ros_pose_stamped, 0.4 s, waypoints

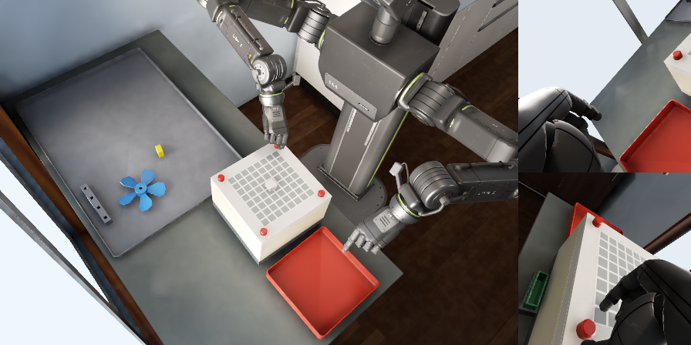R 392 -36 190, 0 0 -100, 50 86 0, 20, tips 13 16 104, 13 62 105, 5 36 62, -8 34 56, -18 33 51. L 502 321 290, 0 0 -100, -97 26 0, 61, tips 13 11 103, 13 -89 104, 5 -36 63, -8 -33 56, -18 -33 50. Base. Camera 948 390 1138, -40 -35 -85, -71 70 5
right_pose: {position: {x: 0.3918, y: -0.0358, z: 0.1900}, orientation: {x: -0.260, y: -0.966, z: 0.002, w: 0.001}}
right_gripper: {position: 0.0203}
right_thumb: {thumb_x: 0.0125, thumb_y: 0.0164, thumb_z: 0.1044}
right_index: {index_x: 0.0126, index_y: 0.0622, index_z: 0.1051}
right_middle: {middle_x: 0.0049, middle_y: 0.0363, middle_z: 0.0625}
right_ring: {ring_x: -0.0084, ring_y: 0.0336, ring_z: 0.0557}
right_little: {little_x: -0.0180, little_y: 0.0329, little_z: 0.0505}
left_pose: {position: {x: 0.5025, y: 0.3211, z: 0.2895}, orientation: {x: -0.609, y: 0.793, z: -0.001, w: 0.000}}
left_gripper: {position: 0.0607}
left_thumb: {thumb_x: 0.0127, thumb_y: 0.0106, thumb_z: 0.1032}
left_index: {index_x: 0.0131, index_y: -0.0889, index_z: 0.1039}
left_middle: {middle_x: 0.0048, middle_y: -0.0364, middle_z: 0.0628}
left_ring: {ring_x: -0.0085, ring_y: -0.0334, ring_z: 0.0556}
left_little: {little_x: -0.0177, little_y: -0.0332, little_z: 0.0502}
base: {forward: 0.0000, left: 0.0000, turn_left: 0.000}

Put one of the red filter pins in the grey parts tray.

right_pose: {position: {x: 0.3925, y: -0.0368, z: 0.1776}, orientation: {x: -0.260, y: -0.966, z: 0.002, w: 0.001}}
right_thumb: {thumb_x: 0.0127, thumb_y: 0.0162, thumb_z: 0.1044}
right_index: {index_x: 0.0121, index_y: 0.0627, index_z: 0.1054}
right_middle: {middle_x: 0.0048, middle_y: 0.0364, middle_z: 0.0618}
right_ring: {ring_x: -0.0084, ring_y: 0.0331, ring_z: 0.0554}
right_little: {little_x: -0.0176, little_y: 0.0336, little_z: 0.0502}
left_pose: {position: {x: 0.5025, y: 0.3214, z: 0.2895}, orientation: {x: -0.609, y: 0.793, z: -0.001, w: 0.000}}
left_thumb: {thumb_x: 0.0126, thumb_y: 0.0103, thumb_z: 0.1033}
left_index: {index_x: 0.0132, index_y: -0.0891, index_z: 0.1042}
left_middle: {middle_x: 0.0048, middle_y: -0.0364, middle_z: 0.0627}
left_ring: {ring_x: -0.0085, ring_y: -0.0335, ring_z: 0.0553}
left_little: {little_x: -0.0181, little_y: -0.0328, little_z: 0.0509}
base: {forward: 0.0000, left: -0.0002, turn_left: 0.000}
